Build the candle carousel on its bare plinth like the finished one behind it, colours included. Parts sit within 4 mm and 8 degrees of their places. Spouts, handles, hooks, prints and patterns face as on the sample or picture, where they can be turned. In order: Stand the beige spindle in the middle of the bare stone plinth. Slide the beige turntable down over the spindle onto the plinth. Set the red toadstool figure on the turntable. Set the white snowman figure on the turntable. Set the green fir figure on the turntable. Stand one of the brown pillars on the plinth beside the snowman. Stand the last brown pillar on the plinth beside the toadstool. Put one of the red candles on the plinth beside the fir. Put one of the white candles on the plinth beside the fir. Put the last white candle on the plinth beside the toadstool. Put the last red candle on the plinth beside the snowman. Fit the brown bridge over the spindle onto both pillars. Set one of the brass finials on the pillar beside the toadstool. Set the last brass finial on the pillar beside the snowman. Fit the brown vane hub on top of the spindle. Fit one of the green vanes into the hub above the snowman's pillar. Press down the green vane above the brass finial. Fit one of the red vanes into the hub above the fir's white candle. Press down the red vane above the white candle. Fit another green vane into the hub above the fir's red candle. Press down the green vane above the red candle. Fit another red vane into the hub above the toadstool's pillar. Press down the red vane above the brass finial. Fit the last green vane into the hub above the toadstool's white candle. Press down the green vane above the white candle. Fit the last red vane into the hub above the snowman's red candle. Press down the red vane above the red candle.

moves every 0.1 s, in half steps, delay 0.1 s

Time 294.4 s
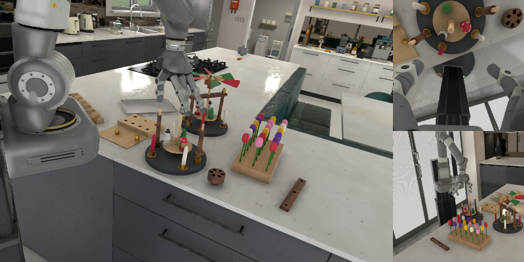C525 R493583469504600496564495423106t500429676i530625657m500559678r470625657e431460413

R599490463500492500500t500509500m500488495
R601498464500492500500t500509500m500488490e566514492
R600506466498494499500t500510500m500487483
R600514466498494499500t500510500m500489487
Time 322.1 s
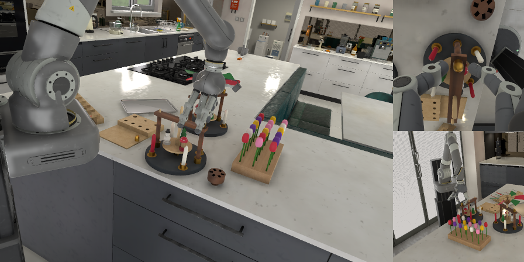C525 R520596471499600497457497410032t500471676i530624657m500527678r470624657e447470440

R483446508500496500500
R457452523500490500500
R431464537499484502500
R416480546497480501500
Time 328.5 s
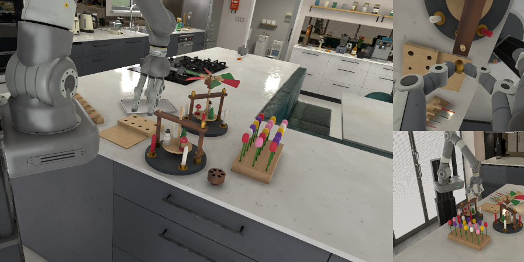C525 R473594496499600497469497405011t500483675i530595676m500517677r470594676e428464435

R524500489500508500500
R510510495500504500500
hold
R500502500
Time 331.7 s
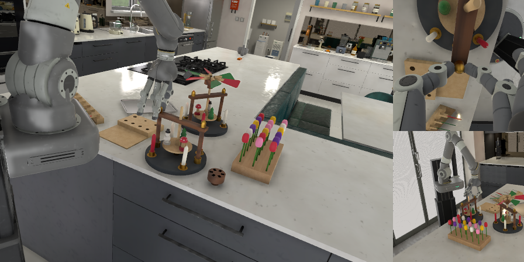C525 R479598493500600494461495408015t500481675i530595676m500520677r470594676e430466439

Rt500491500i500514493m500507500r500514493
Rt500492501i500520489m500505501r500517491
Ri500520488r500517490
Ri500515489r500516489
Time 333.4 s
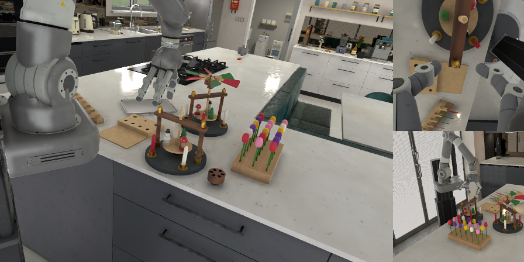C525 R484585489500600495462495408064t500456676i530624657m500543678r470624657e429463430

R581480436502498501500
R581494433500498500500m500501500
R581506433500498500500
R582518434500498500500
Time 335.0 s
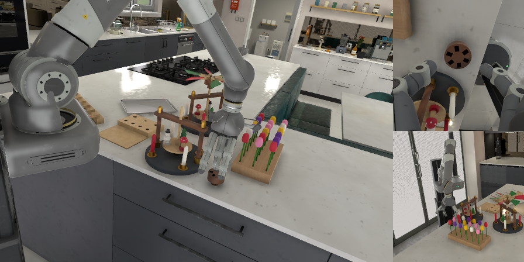C525 R536621447498600497467496406074t500450676i530624657m500547678r470624657e468482444

hold
hold
hold
hold
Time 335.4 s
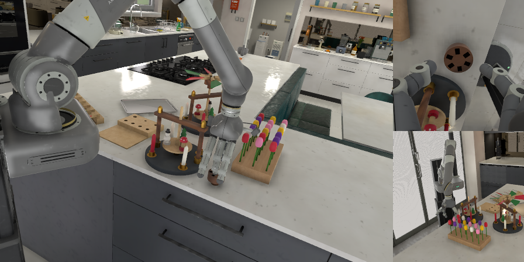C525 R536623447499600497467497406074t500450676i530624657m500547678r470624657e469483445

R498514499
R498530499
R498542499
R498544499
R498534499
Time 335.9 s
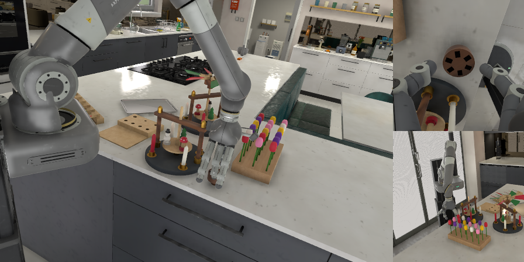C525 R536629447499600497467496406074t500450676i530624657m500547678r470624657e471486446

R500524500500500500500
R500512500
hold
hold
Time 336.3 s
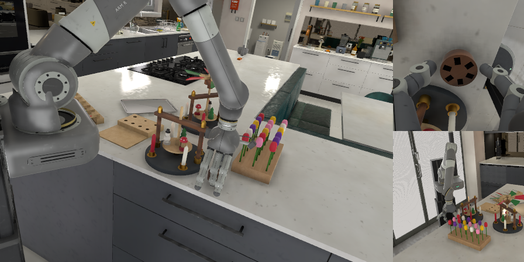C525 R536635447499600496467496406074t500450676i530624657m500547678r470624657e475489447

Rt500504500m500496500
Rt500505500m500495500
Rt500505500m500495500
Rt500505500m500495500
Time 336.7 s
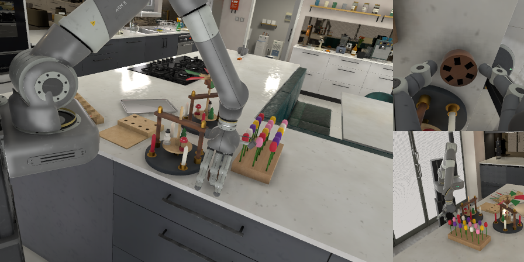C525 R536635447499600497467496406069t500452676i530624657m500545678r470624657e474489447

Rt500505500m500495500
Rt500505500m500495500
Rt500505500m500494500
Rt500505500m500499500
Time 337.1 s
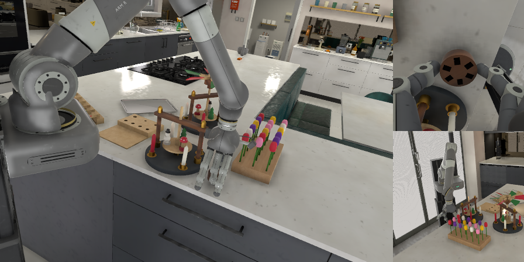C525 R536635447499600497467496406057t500458676i530624657m500539679r470624657e474489447

Rt500511498i500497502m500483496r500497502
Rt500522494i500493506m500466489r500493506
Rt500530490i500493506m500452480r500492506
Rt500530490i500492506m500454481r500492506
Rt500531490i500492506m500453480r500492506
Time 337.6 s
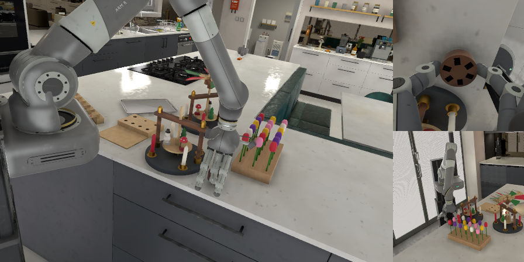C525 R536635447499600497467496406053t500461676i530619662m500537678r470619662e474489447

Ri500492506r500492505
Ri500492505r500492505
R500498500i500492505r500492505
R500486500i500492505r500492505
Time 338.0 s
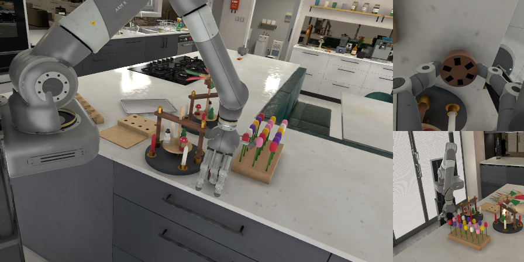C525 R536635447499600497467496406052t500461675i530610668m500537678r470609668e474489447

R500470500i500492505r500492504
R499446502i500492504r500492504e472470485
R495424504i500495502r500493504e461460480
R490408508499504502500e448454481
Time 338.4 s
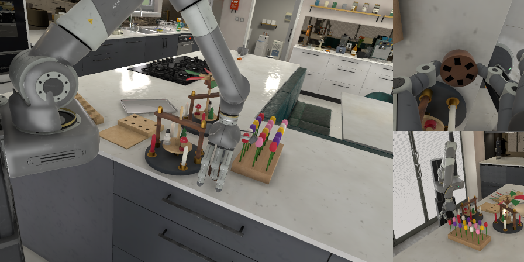C525 R536628447499600497467497406052t500461675i530600674m500537678r470599673e471485445

R483404515499506502500i500497501
R478404524500508500500
R469408530500508500500
R463412536499510502500
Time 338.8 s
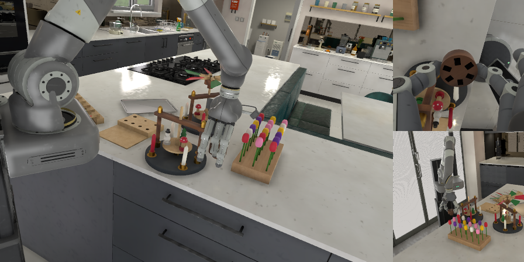C525 R532605451500600497462497407052t500461675i530595676m500537678r470595676e454473439

R457418541499512502500
R453424548499514502500
R448428552499516502500
R445434557499516502500
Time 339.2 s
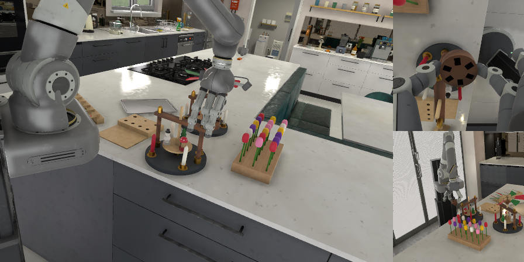C525 R523589459499600497455497411052t500461675i530595676m500537678r470595676e444467435

R441442560499516502500
R436454564499516502500
R436466564502516501500
R443490556502512501500
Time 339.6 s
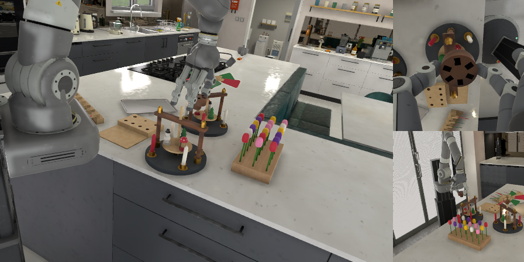C525 R510576472498600496444496417052t500461675i530595676m500537678r470595676e434464429

R453512544499508502500
R473524528499504502500
R490526512
R498516503
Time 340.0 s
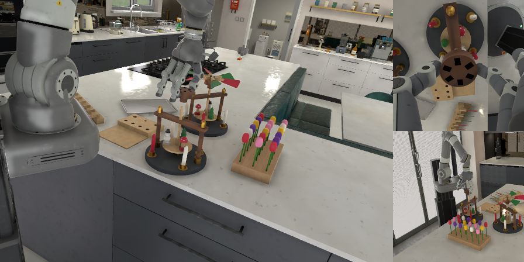C525 R500577482498600496438496422052t500461675i530595676m500537678r470595676e432463430

hold
hold
R501504498503500499500
R501510498
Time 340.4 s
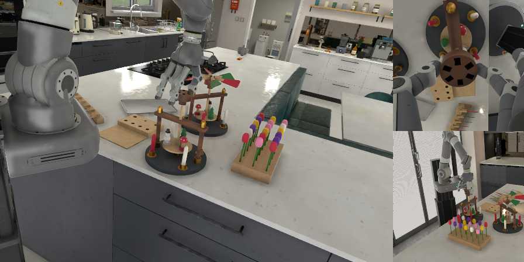C525 R499579482498600497438496422052t500461675i530595676m500537678r470595676e432464431

R499512497
R500512500
R500510500
R500510500
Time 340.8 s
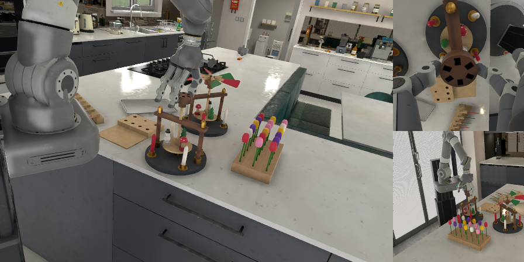C525 R499582482498600498438497422052t500461675i530595676m500537678r470595676e433464432

R501512498
R501514498
R500514500
R500514500
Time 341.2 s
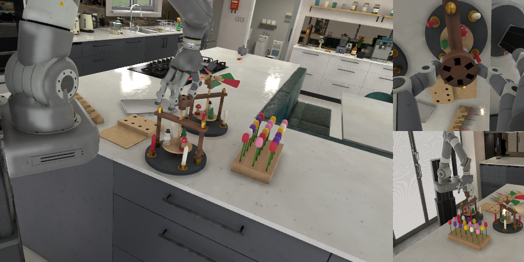C525 R500584482498600498438497421052t500461675i530595676m500537678r470595676e433464433

R500514500
R500512500
hold
hold
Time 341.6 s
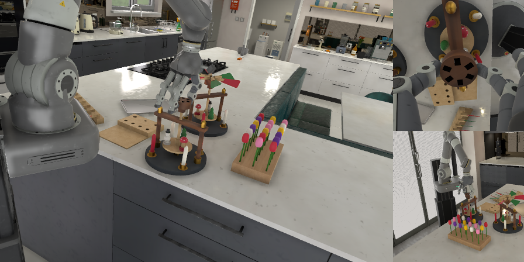C525 R500586482498600498438497422052t500461675i530595676m500537678r470595676e434465434

R500508500
hold
R499504497
R501500498t500524493m500463488
R500500500t500508499m500487498
R500500500t500499500m500501500
Rt500498500m500501500
Rt500497500m500502500
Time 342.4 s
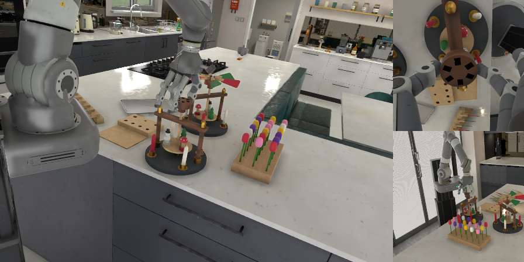C525 R500586482498600498438497422055t500460676i530595676m500539678r470595676e433465434

Rt500496500m500503500
Rt500490500i500514493m500509500r500514492
Ri500520489m500508500r500517491
Rt500494500i500522486m500505500r500517490
Rt500498500i500515489r500516489
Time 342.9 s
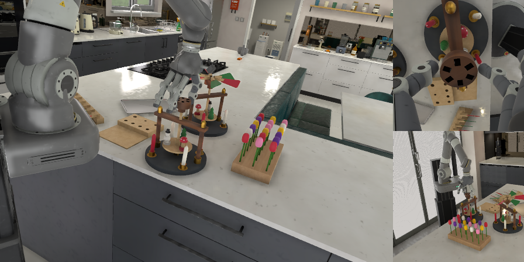C525 R500586482498600498438497422071t500452676i530606671m500546678r470606671e433465434

Ri500511492r500512491
Rr500510492
Ri500504497
Ri500502498
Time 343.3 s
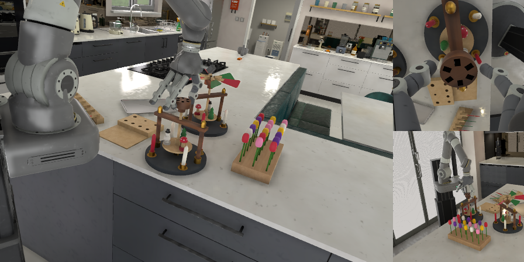C525 R500586482498600498438497422074t500450676i530623658m500548678r470623659e433465434

hold
R500496500r500501499
R500484500i500504496
R500472500500498500500t500496500i500505496m500504500
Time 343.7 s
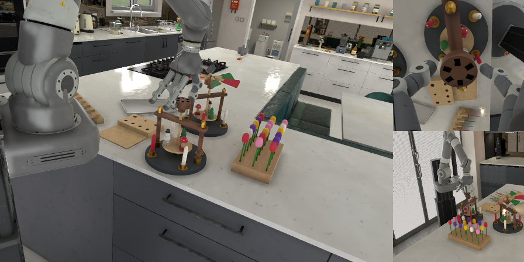C525 R500586482498600498438497422074t500450676i530621660m500548678r470624657e433465434

R494464501500492500500t500487500m500513500
R490462505500484500500t500480500m500520500
R480470513500468500500t500475500i500501499m500524500
R469480518500450500500
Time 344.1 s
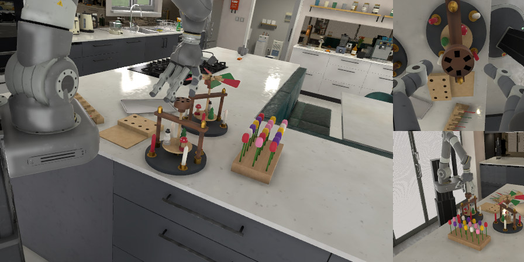C525 R499578483498600498443497418095t500440676i530625657m500559679r470623658e431463430

R462488523500442500500t500487500
R461494525500438500500t500494500
R462498523500436500500
R462500523501436498500t500500499
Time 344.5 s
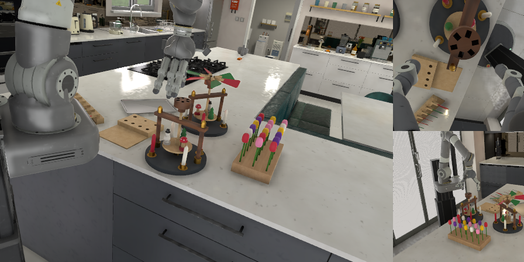C525 R491575487500600497483497402130t500422676i530625657m500575678r470623658e429462426

R459500524502438501500
R459500524502438501500
R462502523500436500500
R462504523500436500500
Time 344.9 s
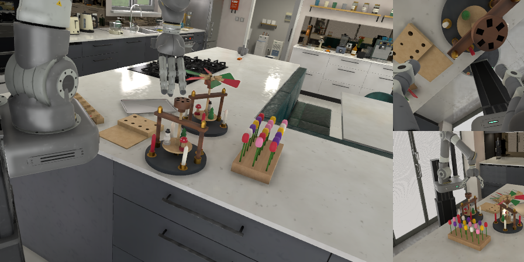C525 R481575493501600498538498407130t500422675i530625657m500575678r470623658e427461424

R461504525502438501500t500500501
R459506524502438501500
R459506524500436500500
R459506524500436500500
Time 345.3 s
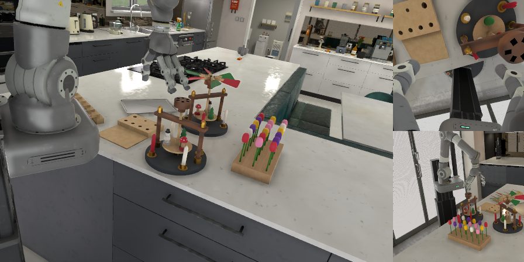C525 R473576498502600499573498432130t500422676i530625657m500575678r470623658e426461424

R461508525502438501500
R462508523501438503500
R462508523499436502500
R461508525500438500500
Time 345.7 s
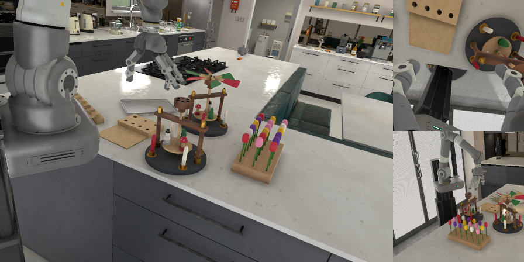C525 R463578504501600500598499481130t500422676i530625657m500575678r470623658e425462426

R459508524502438501500
R459508524502436501500
R461510525500436500500
R458510525499438502500
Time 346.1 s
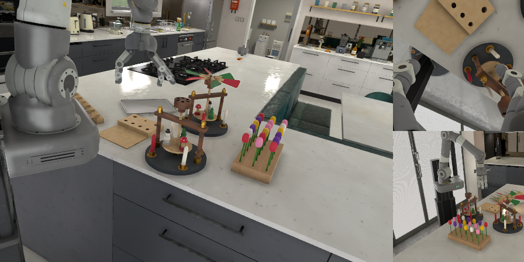C525 R455580509501600501597499525130t500422676i530625657m500575678r470623658e425462427

R458510525499438502500
R461510525500438500500
R461510525500436500500
R459512524499436502500
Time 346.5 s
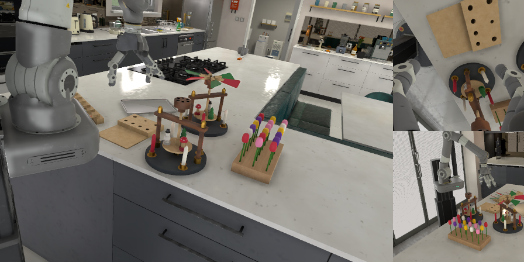C525 R446582515501600501574499567130t500422676i530625657m500575678r470623658e424463432

R459512524499438502500
R458512525500438500500
R458512525502436501500
R458514525500436500500e494510525
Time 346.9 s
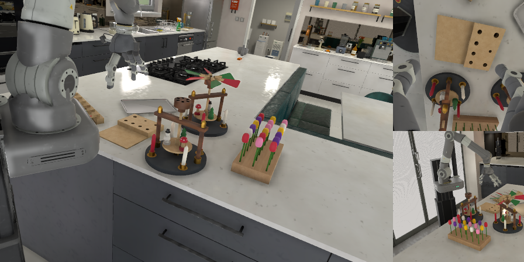C525 R437585520500600500533500595130t500422676i530625657m500575678r470623658e424465437

R460514526500438500500e493510526
R457514527500438500500
R458516525500438500500
R460516526500438500500
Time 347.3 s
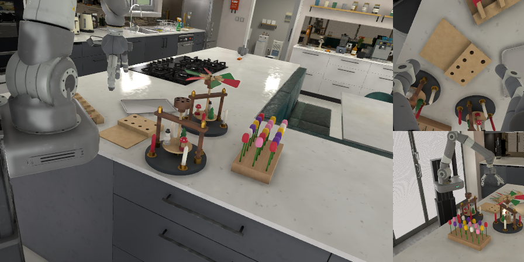C525 R427588526500600500484501599130t500422676i530625657m500575678r470623658e423467442

R458516525500436500500
R457516527500436500500
R455516526500438500500
R455518526500438500500
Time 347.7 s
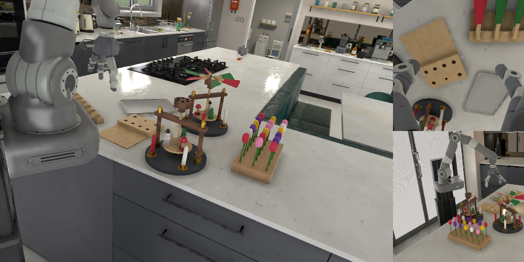C525 R417592532501600499438501579130t500422676i530625657m500575678r470623658e424470449

R455520526500438500500
R457520527501438498500
R456522529501436498500
R454522528500436500500
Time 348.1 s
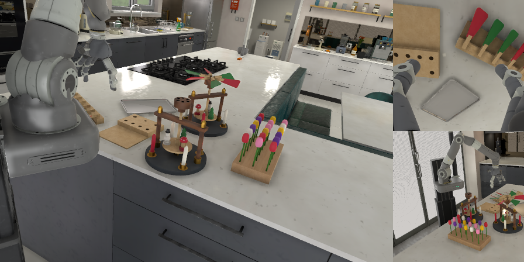C525 R408596538502600499409502541130t500422676i530625657m500575678r470623658e424474457

R451524528500438500500
R451528528501438498500
R450530530501438498500
R446532532502438501500e487532539
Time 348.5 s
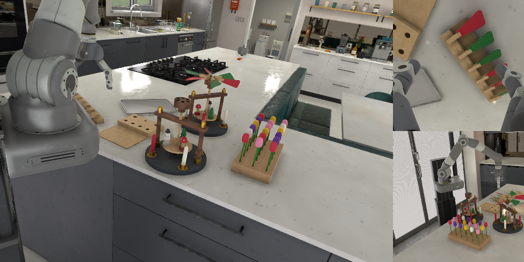C525 R397602544503600500400503492130t500422676i530625657m500575678r470623658e423480465

R445540534502440501500
R445546534503444499500
R449554532501458498500
R455558526500476500500
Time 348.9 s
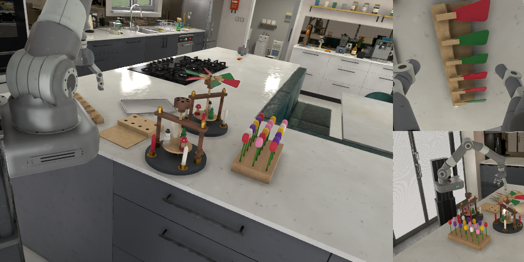C525 R385611552503600502415504448130t500422676i530625657m500575678r470623658e420489475

R471550515502490501500
R489536507
R499518502
hold
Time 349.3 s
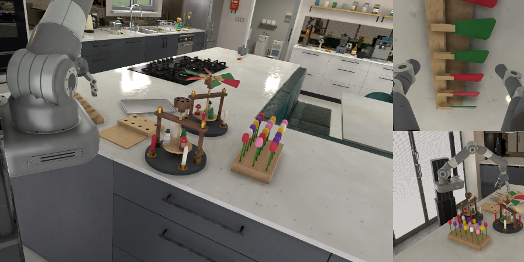C525 R378622556503600502421504438130t500422676i530625657m500575678r470623658e416498483

hold
hold
hold
hold
R499514497
